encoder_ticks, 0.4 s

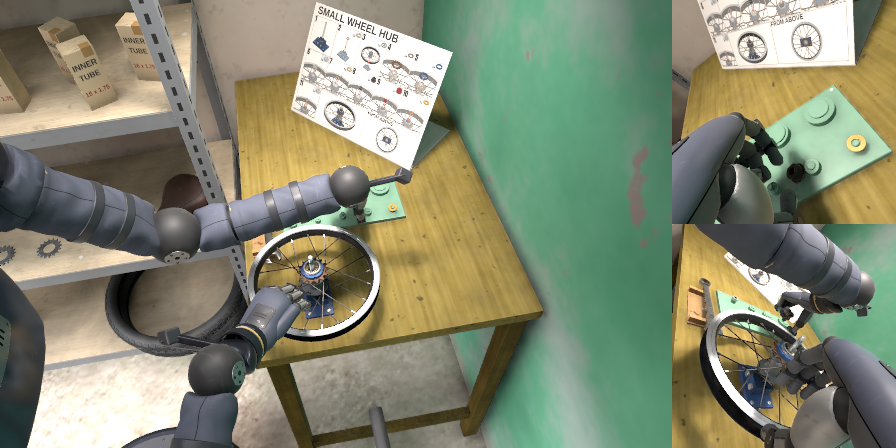R joints 28 11 -68 104 14 -48 20, 404 165 115, 18 29 -94, 50 80 34, 40, tips 15 20 124, 21 75 125, 4 74 126, -12 75 122, -27 77 109. L joints 31 12 1 63 -28 -86 85, 596 435 48, 8 2 -100, -1 -100 -2, 14, tips 18 -26 106, 17 -67 107, 7 -44 74, -10 -40 66, -21 -39 59. Torso joints 776. Base. Camera 475 -289 897, 6 63 -77, 98 -17 -6
2363,2178,1271,3234,2205,1500,2274,40,15,20,124,21,75,125,4,74,126,-12,75,122,-27,77,109,2405,2179,2056,2768,1728,1065,3012,14,18,-26,106,17,-67,107,7,-44,74,-10,-40,66,-21,-39,59,776,0,0,2048

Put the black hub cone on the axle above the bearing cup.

2364,2177,1272,3234,2206,1499,2274,40,15,19,124,21,75,125,4,74,125,-12,74,121,-27,77,109,2426,2194,2023,2730,1748,1041,3076,14,17,-26,106,17,-68,108,7,-44,74,-10,-41,65,-21,-39,59,776,0,0,2048
